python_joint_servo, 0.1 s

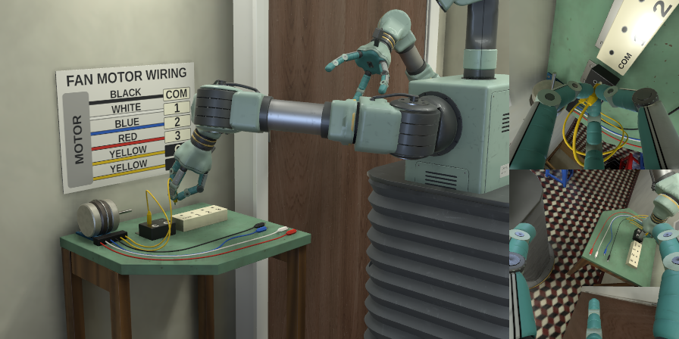R joints 78 36 -32 115 -99 109 -130, 391 -70 354, -6 77 -63, 100 4 -5, 142, tips 0 -82 147, 71 41 147, -71 41 147. L joints 97 39 -105 87 -137 85 -95, 660 289 98, 44 19 -88, -48 -78 -41, 4, tips 0 10 143, 9 -4 144, -9 -5 144. Torso joints 322. Base. Camera -656 1325 534, 69 -69 -22, -71 -71 0
right.servo_j([1.365, 0.632, -0.563, 2.009, -1.733, 1.902, -2.272])
right.gripper.move(0.142)
right.move_thumb(0.000, -0.082, 0.147)
right.move_index(0.071, 0.041, 0.147)
right.move_middle(-0.071, 0.041, 0.147)
left.servo_j([1.693, 0.675, -1.836, 1.511, -2.391, 1.480, -1.667])
left.gripper.move(0.004)
left.move_thumb(0.000, 0.010, 0.143)
left.move_index(0.009, -0.004, 0.144)
left.move_middle(-0.009, -0.005, 0.144)
torso.move(0.322)
base.move(0.000, 0.000, 0.000)

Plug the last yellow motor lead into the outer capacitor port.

left.servo_j([1.699, 0.573, -1.909, 1.273, -2.290, 1.533, -1.920])
left.gripper.move(0.020)
left.move_thumb(0.000, -0.006, 0.132)
left.move_index(-0.023, 0.009, 0.118)
left.move_middle(0.022, 0.008, 0.119)
